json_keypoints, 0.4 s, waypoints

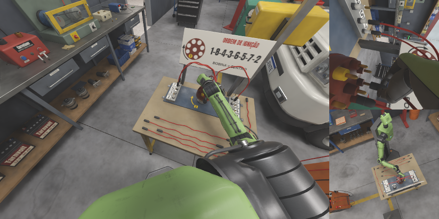R 588 -482 177, 38 -79 -48, 91 41 4, 2, tips 16 35 124, 16 59 125, 7 45 63, -10 43 56. Base. Head -18 56. Camera 118 -22 698, 53 -17 -83, -31 -95 0
{"arm": {"points": [542.8, -387.2, 235.4, 578.4, -486.4, 177.0, 598.5, -477.2, 177.8], "thumb": [16.1, 35.0, 124.1], "index": [15.9, 59.2, 125.0], "middle": [6.9, 45.1, 62.6], "ring": [-10.0, 43.2, 56.0]}, "base": [0.0, 0.0, 0.000], "head": [-0.315, 0.977]}

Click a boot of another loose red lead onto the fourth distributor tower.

{"arm": {"points": [543.3, -386.8, 229.9, 579.9, -485.5, 171.4, 598.1, -477.2, 172.1], "thumb": [16.8, 56.8, 115.9], "index": [19.4, 38.0, 116.1], "middle": [6.8, 45.1, 62.4], "ring": [-10.0, 43.3, 56.0]}}
